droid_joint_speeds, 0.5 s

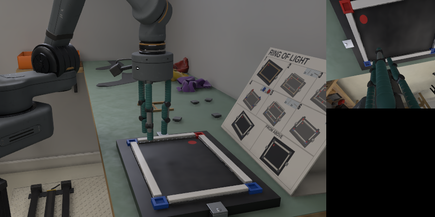R joints 12 75 16 114 -16 58 -90, 229 -347 81, 0 0 -100, -22 -98 0, 44. Torso joints 717. Base. Camera -425 -749 381, 83 47 -30, 50 -87 0

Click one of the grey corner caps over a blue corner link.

[-0.34, -0.46, 0.15, -0.25, -0.03, 0.11, 0.63, 0.66, 0.000, 0.000, 0.000, 0.000]
